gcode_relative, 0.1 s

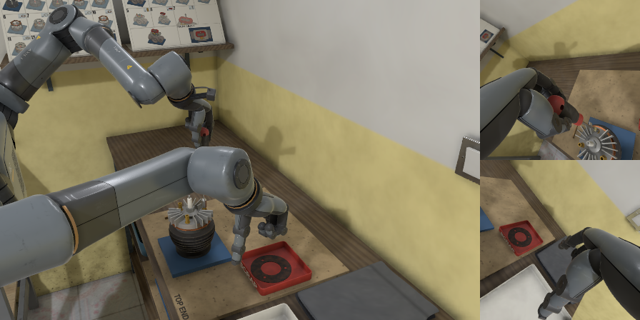R 517 -340 283, 0 1 -100, 94 35 0, 71, tips 17 -13 122, 29 105 124, 6 43 74, -13 40 66. L 548 17 353, -1 1 -100, -69 -73 0, 26, tips 17 -26 123, 26 -70 125, 6 -66 124, -13 -40 65. Base. Camera 223 -862 738, 40 81 -43, 89 -45 -2

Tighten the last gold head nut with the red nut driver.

T2 G91 G1 X0.5 Y-0.3 Z-0.2 A-0.2 B0.0 C-12.1 S10.0
T2 M100 (index) 0.0 1.3 0.0
T2 M100 (ring) 0.0 0.0 -1.4
